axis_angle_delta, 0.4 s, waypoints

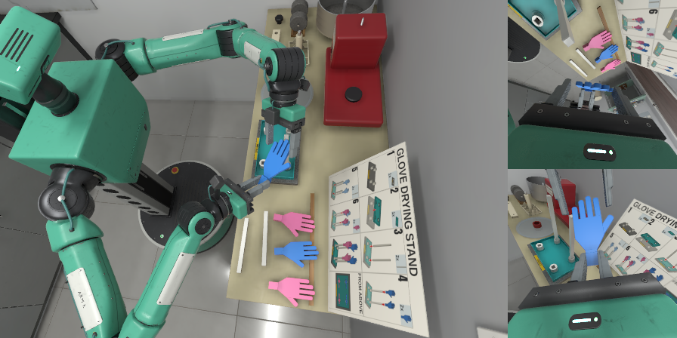R 580 -152 1063, 70 61 -38, 72 -61 34, 21. L 632 -66 1115, -6 -54 -84, 72 -61 34, 81. Base. Camera 662 -399 1739, -15 39 -91, 99 7 -13

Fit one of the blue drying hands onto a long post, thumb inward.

right position: 0.0 0.0 0.0; gripper: 0.0
left position: 0.0 -0.2 -0.8; rotation: 0.65 0.72 -0.24 0.1
base: 0.0 0.0 0.0
